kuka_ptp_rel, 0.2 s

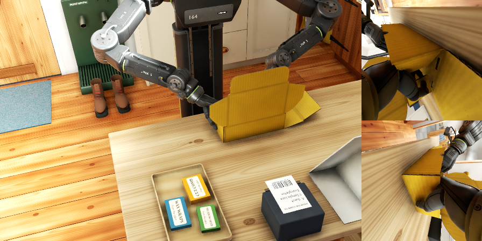R joints 67 45 -89 100 65 -26 -47, 563 -86 24, 64 3 -77, -6 100 -1, 5, tips 13 34 104, 17 51 104, 3 52 104, -10 53 102, -23 55 92. L joints 63 45 -88 106 27 -38 -20, 566 110 20, 75 20 -63, -11 98 19, 1, tips 14 -28 91, 16 -44 93, 5 -39 52, -9 -36 47, -18 -35 43. Torso joints 670. Base. Camera 1597 -350 896, -78 11 -62, 19 98 -7

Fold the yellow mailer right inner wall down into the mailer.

R: GRIP(0.0)
R: SET_thumb({thumb_x 0.0, thumb_y 1.3, thumb_z -1.8})
R: SET_index({index_x 0.0, index_y -0.9, index_z 0.0})
L: GRIP(9.2)
L: SET_thumb({thumb_x -0.1, thumb_y 5.8, thumb_z 1.1})
L: SET_index({index_x -0.3, index_y -8.0, index_z -0.1})
L: SET_middle({middle_x 0.1, middle_y -0.7, middle_z 1.7})
L: SET_ring({ring_x 0.1, ring_y 0.1, ring_z 1.0})
L: SET_little({little_x -0.4, little_y -0.1, little_z 0.9})
